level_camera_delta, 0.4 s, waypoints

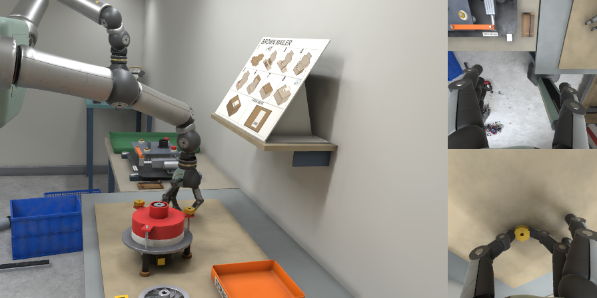R -85 541 1348, 1 100 -1, -95 1 31, 20, tips 0 -20 144, 23 78 145, 0 18 146, -23 79 145. L -376 249 1629, 0 100 0, 24 0 -97, 126, tips 0 76 145, 23 -74 147, 0 -74 147, -23 -74 147. Base. Camera 572, 2 23 97, 100 -8 0

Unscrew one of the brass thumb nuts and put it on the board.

R500498500500501500502t500499500i500500500m500500500r500500500 L500500500500500500500 B500500500
